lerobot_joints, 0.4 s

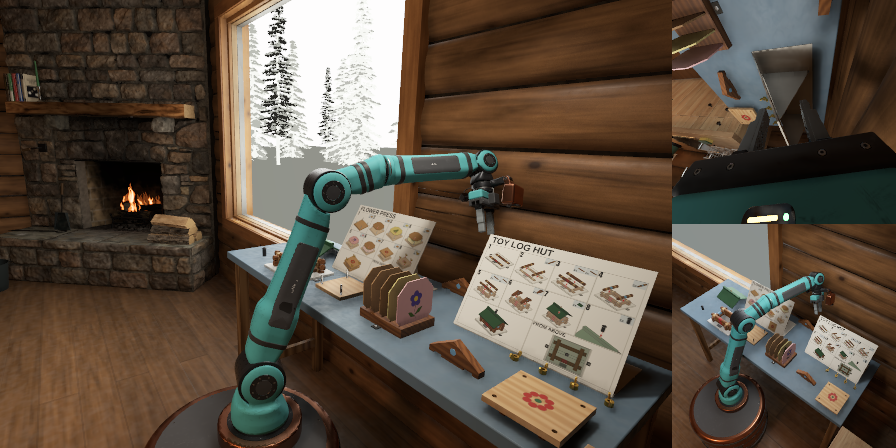R joints 20 15 71 -25 101 67, 704 -336 272, -27 -34 -90, 96 -5 -27, 44. Base. Camera -448 -938 540, 63 74 -21, 76 -64 3
{"j1.pos": 20.3, "j2.pos": 15.4, "j3.pos": 71.4, "j4.pos": -25.0, "j5.pos": 100.5, "j6.pos": 66.9, "grip.pos": 40, "forward.pos": 0.0, "left.pos": 0.0, "turn_left.pos": 0.0}

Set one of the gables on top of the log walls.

{"j1.pos": 17.6, "j2.pos": 13.8, "j3.pos": 77.4, "j4.pos": -9.7, "j5.pos": 93.1, "j6.pos": 76.7, "grip.pos": 40, "forward.pos": 0.0, "left.pos": 0.0, "turn_left.pos": 0.0}
